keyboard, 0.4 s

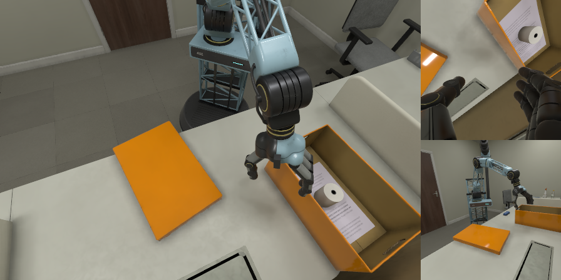R 204 537 216, 21 94 -25, 92 -28 -26, 112, tips 0 -68 176, 30 66 178, 0 66 179, -30 66 178. Camera 793, 2 84 54, 100 -2 0

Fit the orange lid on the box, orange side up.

> a97 f10 s34 i6 e22 l8
